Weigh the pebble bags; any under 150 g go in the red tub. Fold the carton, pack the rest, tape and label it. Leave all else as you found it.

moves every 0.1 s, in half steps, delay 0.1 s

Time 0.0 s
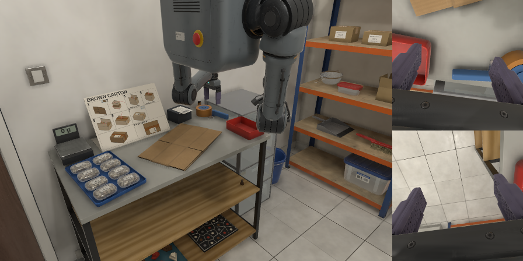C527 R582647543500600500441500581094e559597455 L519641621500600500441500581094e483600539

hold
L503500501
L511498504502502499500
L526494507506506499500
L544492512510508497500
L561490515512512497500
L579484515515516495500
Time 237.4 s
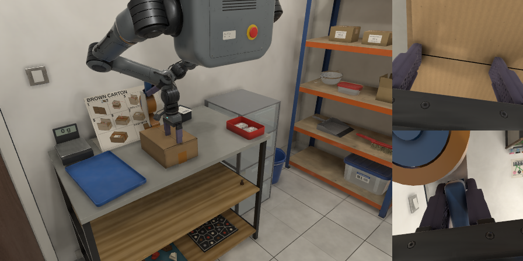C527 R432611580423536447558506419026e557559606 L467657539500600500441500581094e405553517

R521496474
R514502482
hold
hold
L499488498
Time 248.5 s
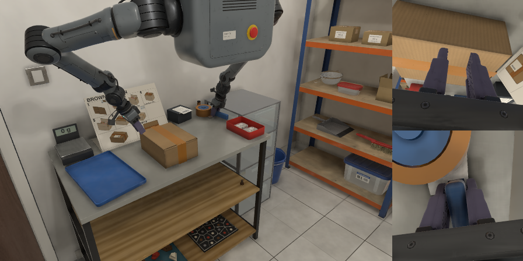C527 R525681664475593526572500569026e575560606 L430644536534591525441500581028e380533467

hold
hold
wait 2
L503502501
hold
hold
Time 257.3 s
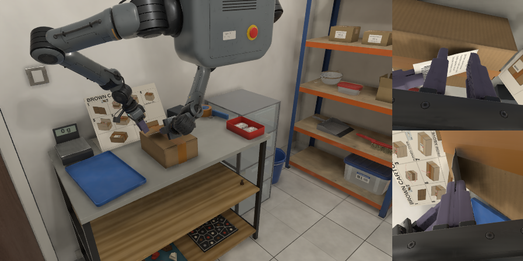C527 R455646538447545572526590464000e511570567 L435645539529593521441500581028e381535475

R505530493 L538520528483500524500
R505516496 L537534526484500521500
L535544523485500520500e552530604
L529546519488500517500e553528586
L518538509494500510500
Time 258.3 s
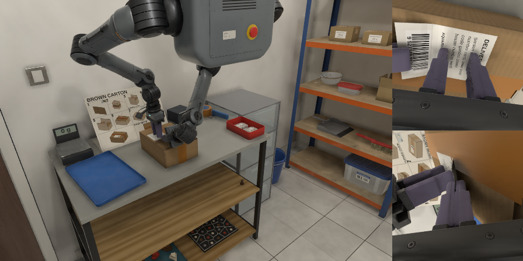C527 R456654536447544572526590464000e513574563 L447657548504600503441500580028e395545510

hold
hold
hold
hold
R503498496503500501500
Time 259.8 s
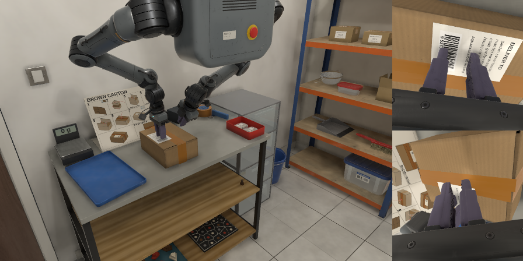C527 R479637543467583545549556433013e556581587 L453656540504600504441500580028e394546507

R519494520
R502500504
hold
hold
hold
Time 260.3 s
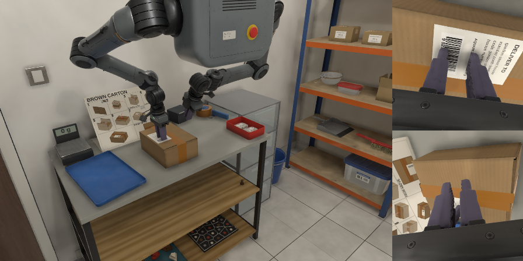C527 R485634549472588538553547429013e573585583 L453657540504600503441500580028e395547508

R504500503497500499540 L496478495499500498540e490480498
R508498507496500497540 L489448492503500496540
R519492522493502495540 L471432485508500489540
R534486537488500493540 L452434474512500483540
R543484543486500489540 L444436467513500480528
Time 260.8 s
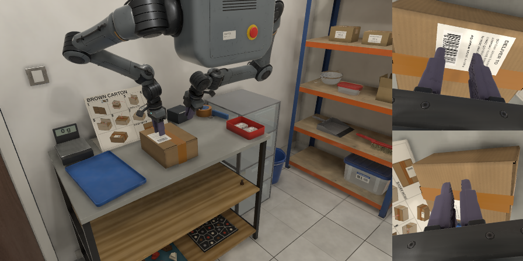C527 R487633552474590535553544427013e579587579 L450648539508600506441500580042e389540501

R546484549486500489540 L443434465515502480500
R542484551487500491536 L440434467515502480500
R542486546488500490500 L445440469514500482500
R528490531492500493500 L467462483510500488500
hold
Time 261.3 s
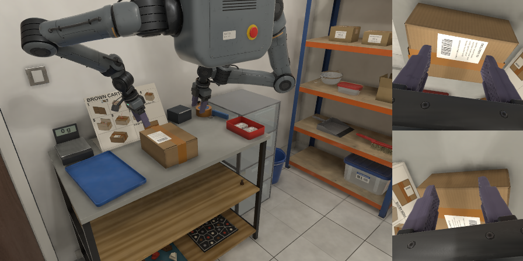C527 R499629565483596522557527423063e597594550 L434630529525595519441500581070e379527463

hold
hold
hold
hold
L500500500
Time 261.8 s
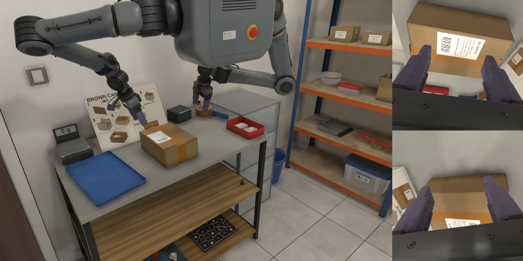C527 R501629566484597520557526422070e597594548 L433628529527594520441500581070e379526459

hold
hold
hold
hold
hold
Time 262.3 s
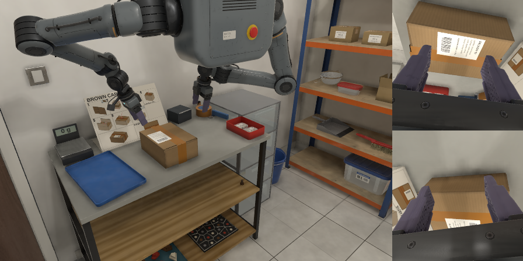C527 R501629566485597521557526422070e597594548 L433628529527594520441500581070e379526459

hold
hold
hold
hold
hold
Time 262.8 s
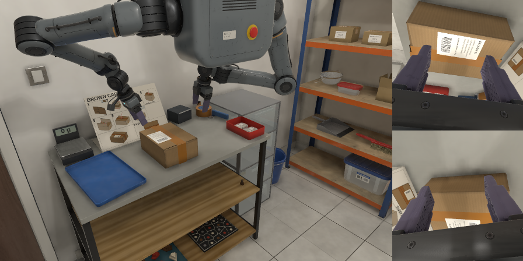C527 R501629566485597521557526422070e597594548 L433628529527594520441500581070e379526459

done
